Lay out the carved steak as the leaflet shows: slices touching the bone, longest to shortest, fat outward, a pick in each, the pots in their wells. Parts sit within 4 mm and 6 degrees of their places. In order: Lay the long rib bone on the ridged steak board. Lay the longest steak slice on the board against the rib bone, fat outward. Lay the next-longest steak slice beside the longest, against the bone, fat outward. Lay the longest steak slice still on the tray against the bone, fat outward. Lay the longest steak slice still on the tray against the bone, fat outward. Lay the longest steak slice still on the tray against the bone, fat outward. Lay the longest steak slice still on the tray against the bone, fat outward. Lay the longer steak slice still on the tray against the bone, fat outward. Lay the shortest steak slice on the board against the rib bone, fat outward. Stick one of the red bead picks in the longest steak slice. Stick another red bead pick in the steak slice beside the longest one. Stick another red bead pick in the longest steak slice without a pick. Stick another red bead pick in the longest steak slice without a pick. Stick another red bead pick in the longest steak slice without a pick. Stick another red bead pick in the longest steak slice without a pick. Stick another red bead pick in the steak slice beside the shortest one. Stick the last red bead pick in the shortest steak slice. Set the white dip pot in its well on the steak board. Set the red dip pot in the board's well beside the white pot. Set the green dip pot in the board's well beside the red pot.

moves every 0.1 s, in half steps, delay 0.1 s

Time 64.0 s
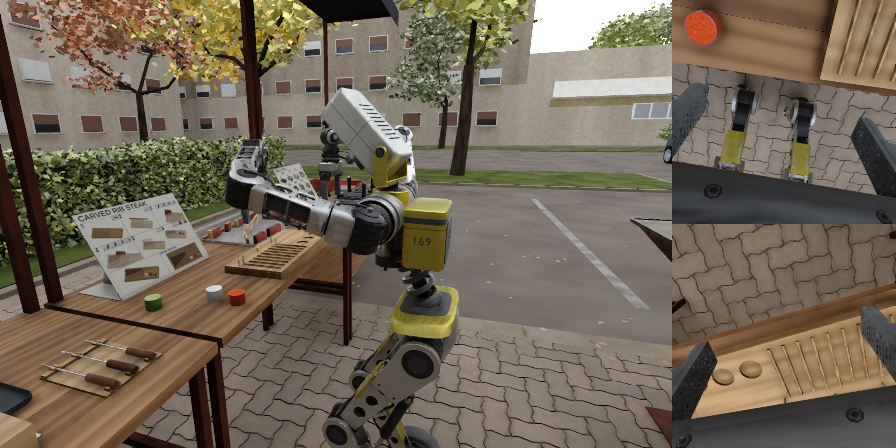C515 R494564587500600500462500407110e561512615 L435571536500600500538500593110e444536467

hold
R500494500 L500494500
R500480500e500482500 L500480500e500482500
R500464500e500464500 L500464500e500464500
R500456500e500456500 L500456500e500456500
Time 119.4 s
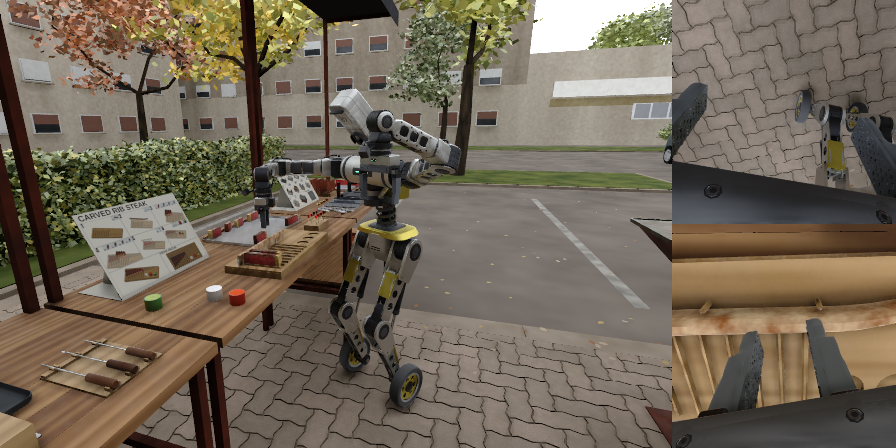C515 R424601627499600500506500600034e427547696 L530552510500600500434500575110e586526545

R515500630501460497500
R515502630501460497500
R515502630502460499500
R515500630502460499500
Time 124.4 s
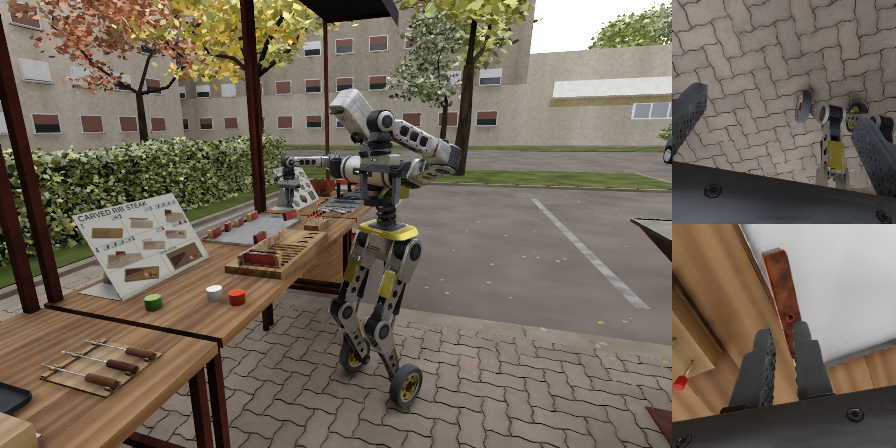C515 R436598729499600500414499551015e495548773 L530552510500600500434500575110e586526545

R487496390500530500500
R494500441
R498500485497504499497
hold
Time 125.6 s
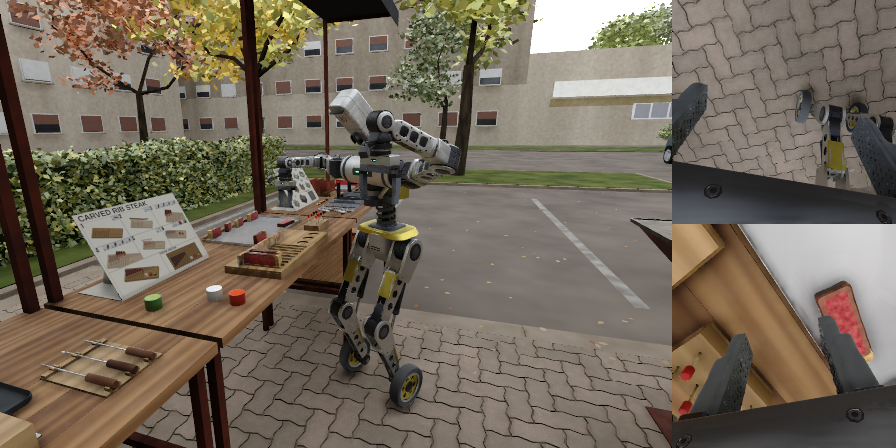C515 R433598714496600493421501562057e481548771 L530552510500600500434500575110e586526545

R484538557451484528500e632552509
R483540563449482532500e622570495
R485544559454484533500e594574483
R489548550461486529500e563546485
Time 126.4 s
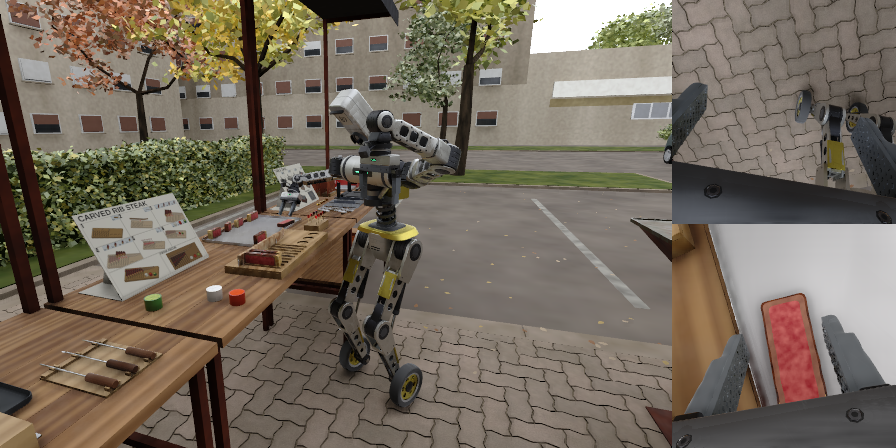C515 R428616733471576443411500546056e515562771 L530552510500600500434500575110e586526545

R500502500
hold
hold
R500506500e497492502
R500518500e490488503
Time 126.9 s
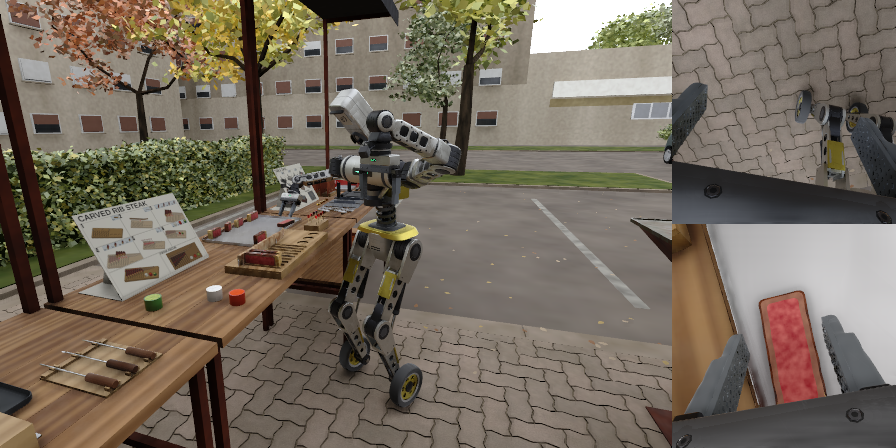C515 R428616733470577443411500546056e515561771 L530552510500600500434500575110e586526545

R500530500e487480505
R500534500e480482505
R498534501e486490503
R498530501e488494503
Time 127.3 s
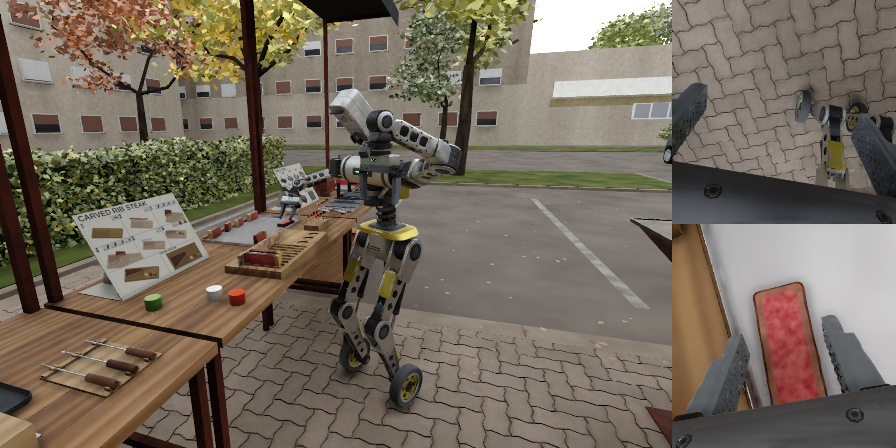C515 R428622733471577443411500546056e512557772 L530552510500600500434500575110e586526545

R500520500e489496502
Re494494501
hold
hold
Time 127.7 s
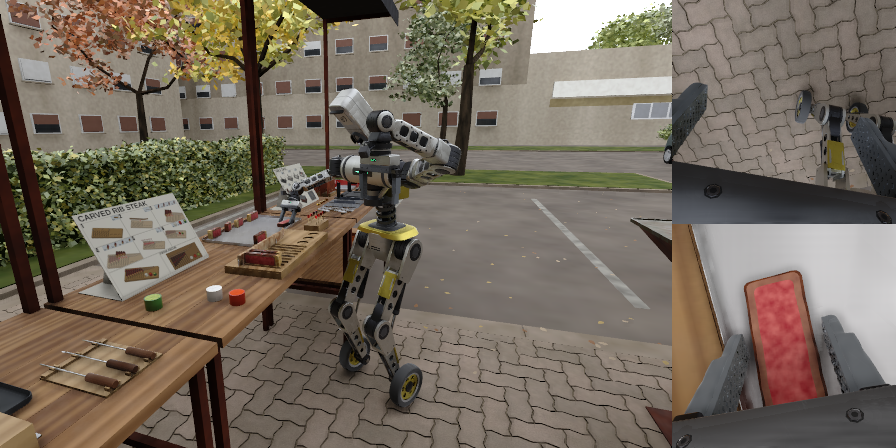C515 R428626733471577443411500546056e510556773 L530552510500600500434500575110e586526545

R500500500500500500496
hold
R500500500500500500496
hold
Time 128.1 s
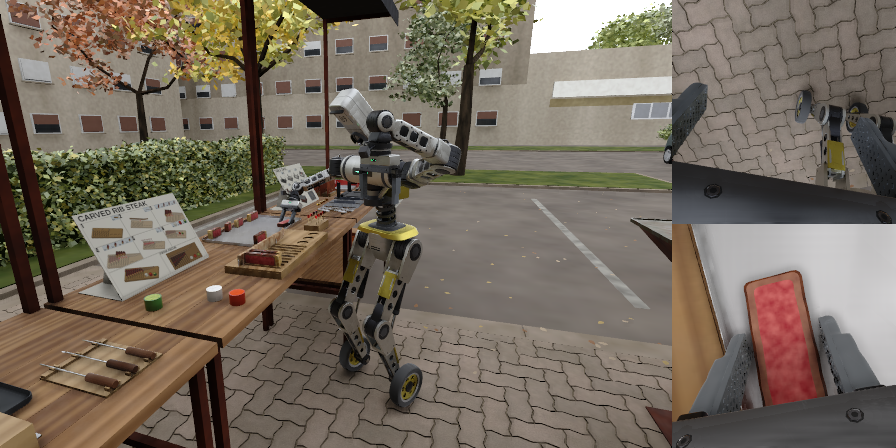C515 R428626733471577443411500546052e510556773 L530552510500600500434500575110e586526545

R500500500500500500496
hold
R500500500500500500496
hold
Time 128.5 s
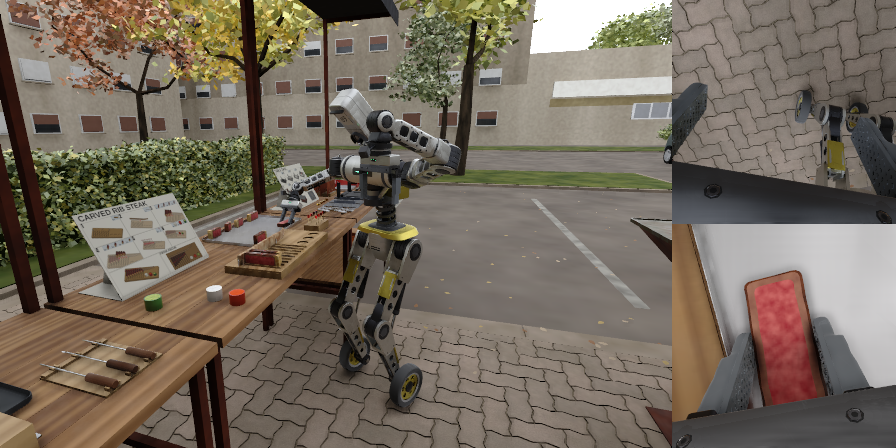C515 R428626733471577443411500546044e510556773 L530552510500600500434500575110e586526545

R500496500
R500478500500500500496e501482502
R500456500e498454504
R499430498498502497500e495428503 Le500500500
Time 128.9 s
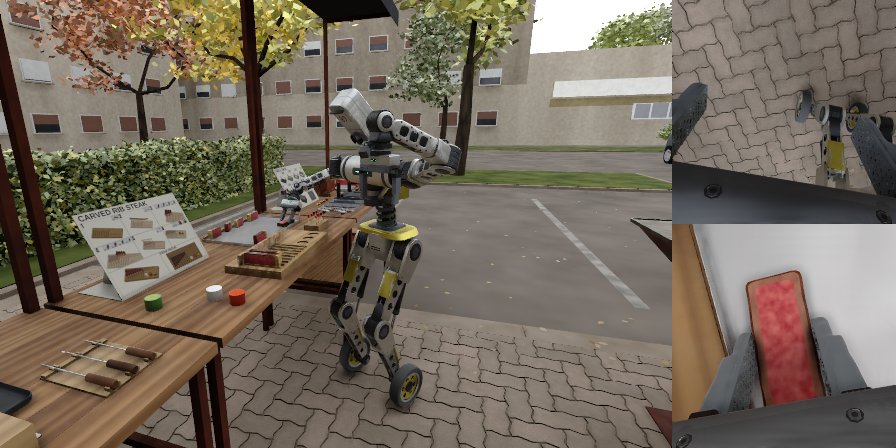C515 R428624733471577443411500546042e510555773 L530552510500600500434500575110e586526545

R495414496494510490506e497430499
R487420489488526470500
R481436483479540452500
R477456481476546442500
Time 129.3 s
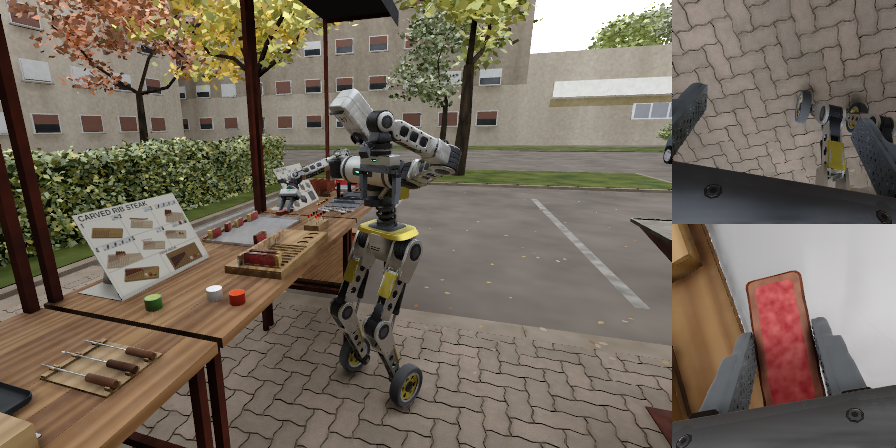C515 R427608732473577442417511554042e508540773 L530553510500600500434500575110e586526545

R477472481480550440500
R476484479483550438500
R476490479485550437500
R477492481486550439500
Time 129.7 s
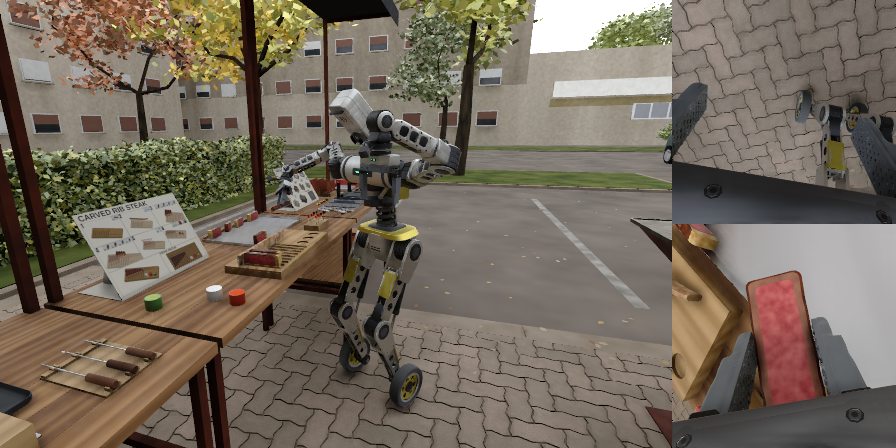C515 R422601727486577438455551573042e495531771 L530552510500600500434500575110e586526545

R477494481490548439500
R477496481492548438500e444496486
R477500481494548437500
R477500481495548436500
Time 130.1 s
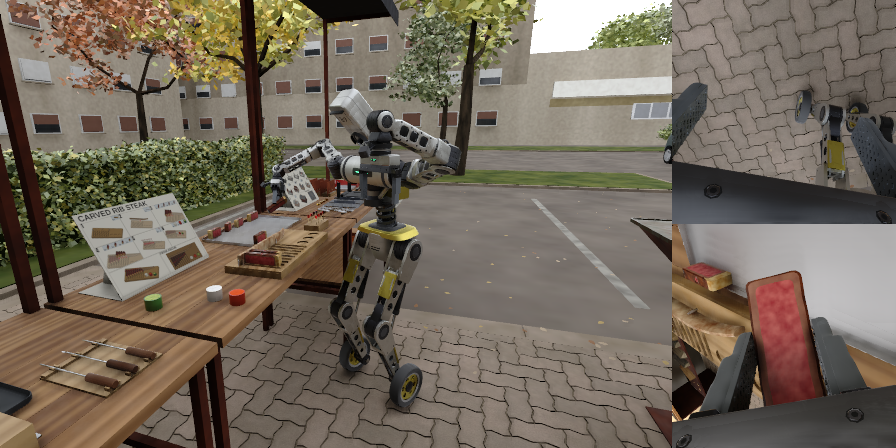C515 R417600723499575434511566574042e482528768 L530552510500600500434500575110e586526545

R477500481497546435500
R477500481500546436500
R477504481502544435500
R477512481503544434500
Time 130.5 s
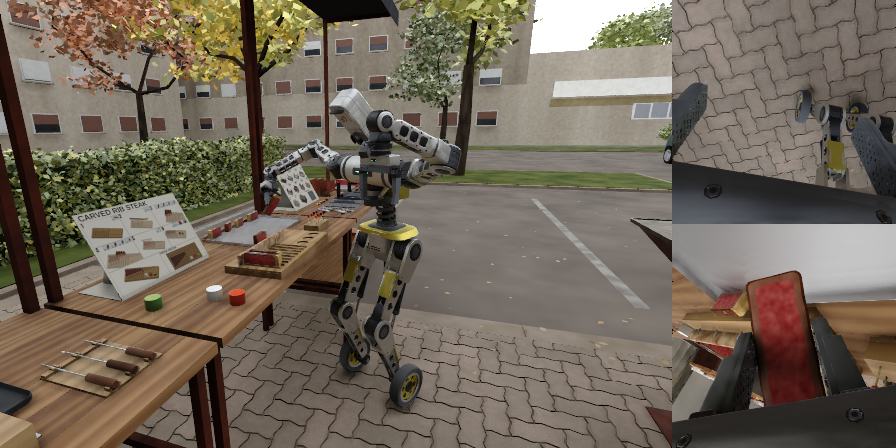C515 R412600719510571430564549559042e471529764 L530552510500600500434500575110e586526545

R478522482505540437500
R482542485506534446500
R487558489507526459500
R493556495503514477500
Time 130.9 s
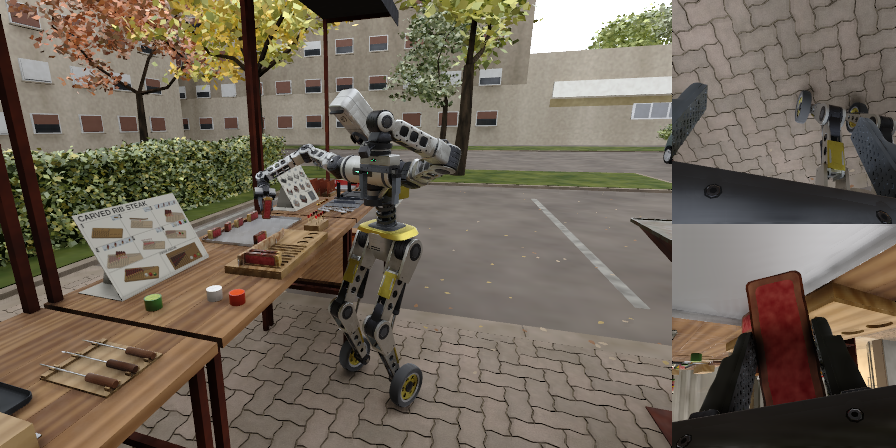C515 R407605715521566428593510536042e460536759 L530552510500600500434500575110e586526545

R497542499
R500522500
hold
hold
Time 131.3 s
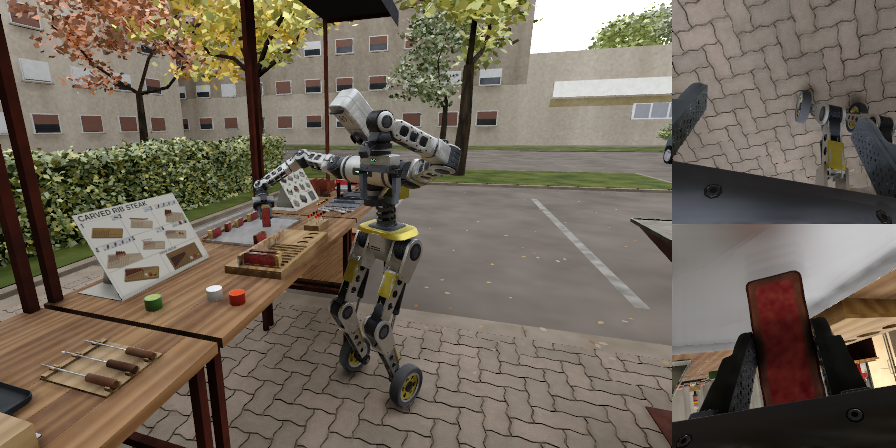C515 R406615714523564427595500531042e455542757 L530552510500600500434500575110e586526545

hold
R500504500
R500510500
R500512500
R500510500
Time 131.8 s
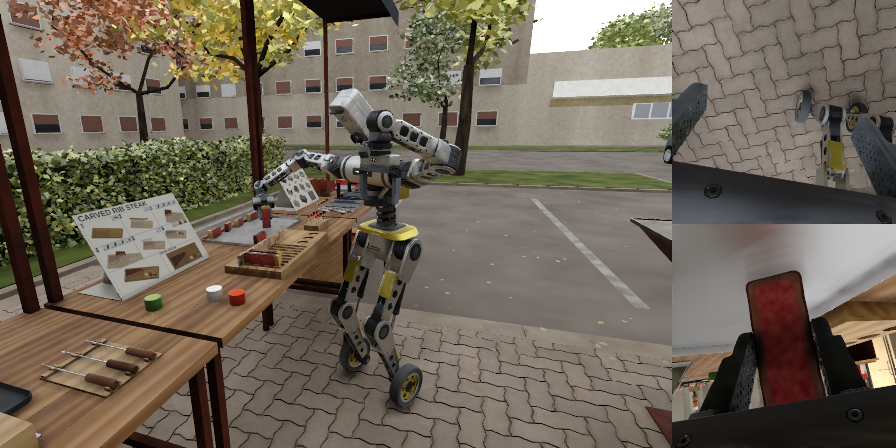C515 R406616714523564427595500531042e455542757 L530552510500600500434500575110e586526545

R500506500
hold
hold
R500500500500500500516
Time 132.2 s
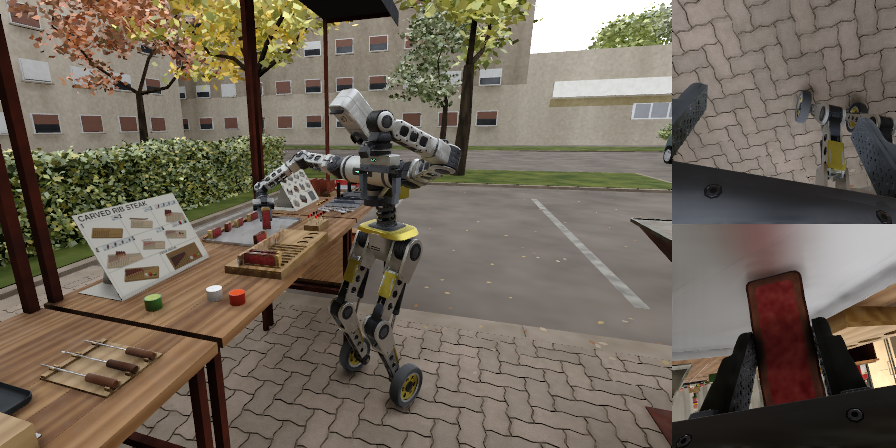C515 R406617714523565427595500531042e454543756 L530552510500600500434500575110e586526545

hold
hold
hold
R500498500
R500482500
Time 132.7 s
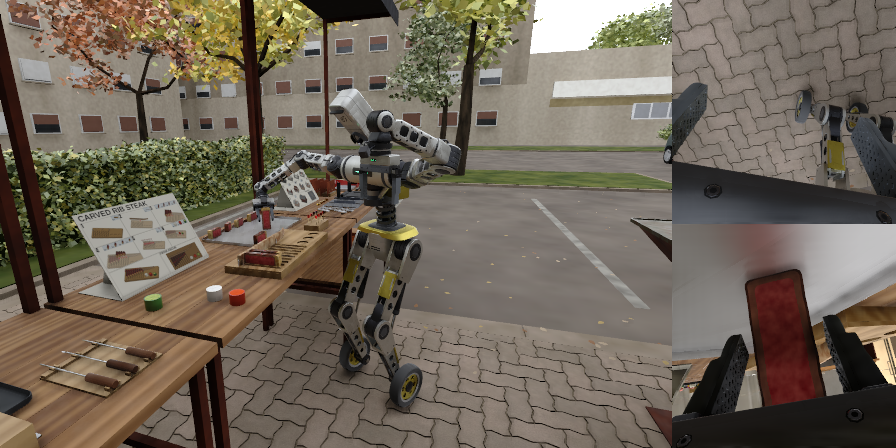C515 R406617714523565427595500531058e454543756 L530552510500600500434500575110e586526545

R500460500
R500434500
R502418499
R500414500
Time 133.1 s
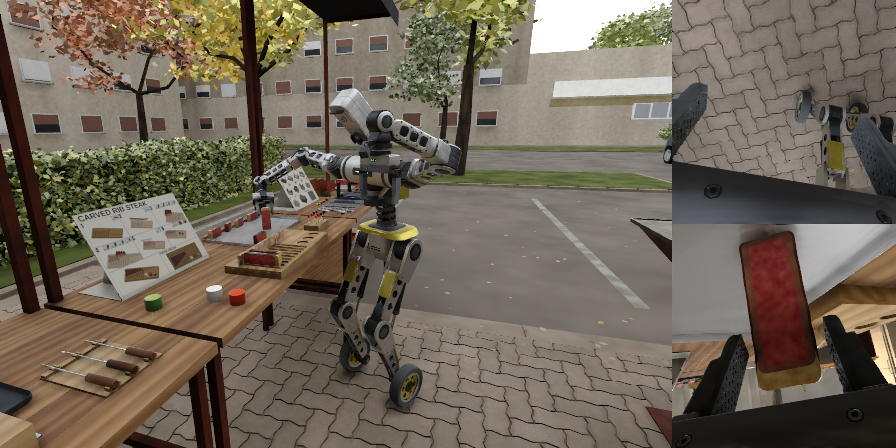C515 R406607714523565427595500531058e457539758 L530552510500600500434500575110e586526545

R500424500499496503500e523482512
R500448500499484522500e523486512
R500472500494470542500
R502490499494460554500
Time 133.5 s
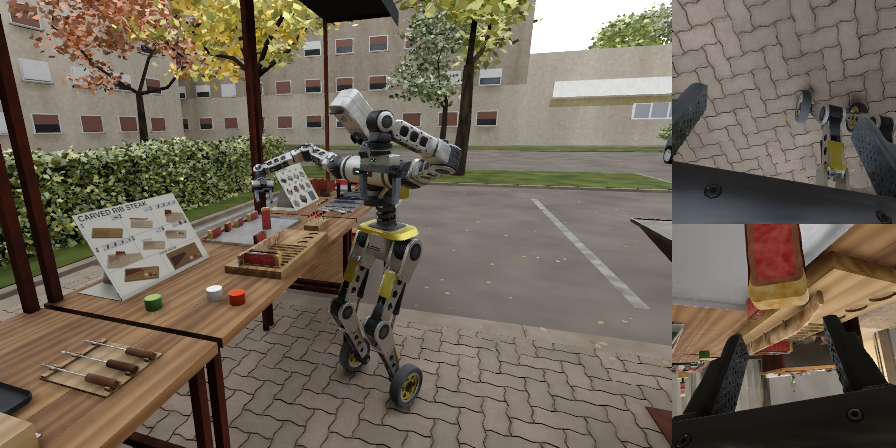C515 R406593714522567429592511538058e462534760 L530552510500600500434500575110e586526545

R502500499496456558500
R502502499499454558500
R502502499499452558500
R501502502501450557500
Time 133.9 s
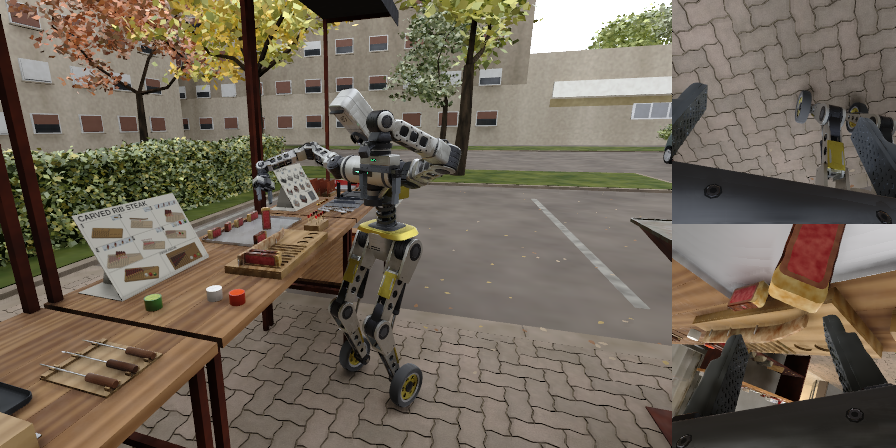C515 R407592714515573433561546564058e466531763 L530552510500600500434500575110e586526545

R501502502502450556500
R500502500502450556500
R502502499503448554500
R502502499505448553500
